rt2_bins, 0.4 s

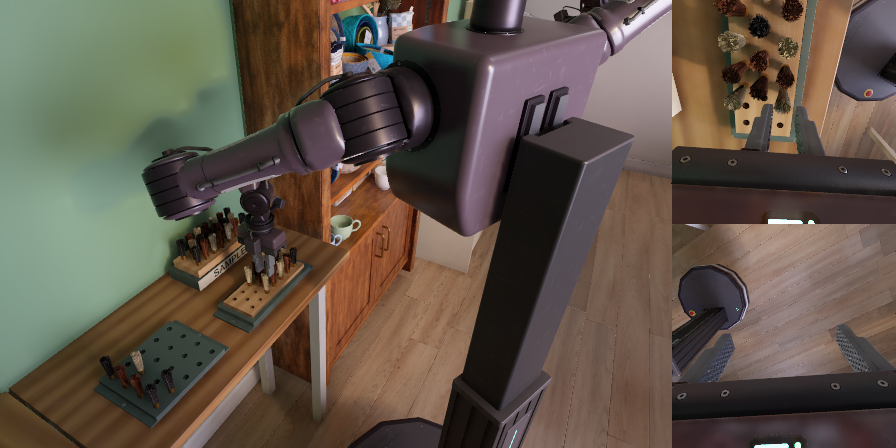R 193 -590 490, 0 0 -100, 0 -100 0, 110. L 440 205 111, 0 0 -100, -92 -39 0, 23. Base. Camera -357 598 839, 65 -51 -56, -61 -79 1

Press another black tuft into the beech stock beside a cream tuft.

0 128 128 128 128 128 128 0 109 174 149 128 128 128 188 128 128 128
